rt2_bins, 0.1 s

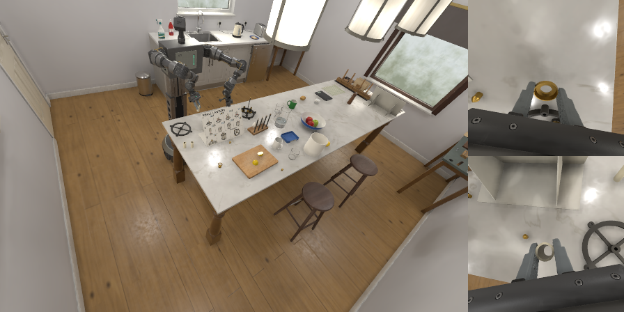R 439 -58 181, 51 13 -85, 25 -97 0, 25. L 462 324 55, 16 20 -97, -78 63 0, 38. Base. Camera 1758 -919 1303, -44 51 -74, 62 77 16

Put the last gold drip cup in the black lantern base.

0 128 128 128 128 128 128 254 139 141 136 128 128 145 191 128 128 128
